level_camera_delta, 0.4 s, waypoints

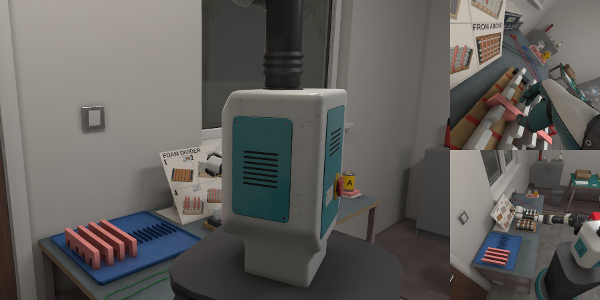R 95 455 1387, 16 99 -5, 68 -7 73, 24, tips 15 27 124, 24 66 125, 7 67 125, -10 40 67, -21 39 59. Base. Camera 568, 0 19 98, 100 -1 0

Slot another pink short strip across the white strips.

R502500500500500500501t499499500i500500500r500500500l500500500 B502504510
